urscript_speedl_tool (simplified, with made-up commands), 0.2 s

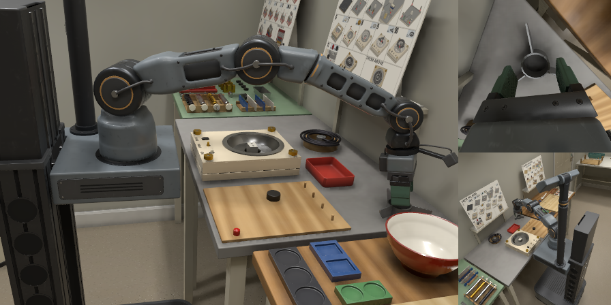R 425 448 843, 17 98 -9, -46 0 -89, 70. Base. Camera 501, 2 40 92, 100 -5 0

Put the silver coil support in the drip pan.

speedl(in_tool([0.013, -0.001, 0.090, 0.00, 0.04, -0.04]), a=5)
rq_move(64)
set_base([0.000, 0.000, 0.00])
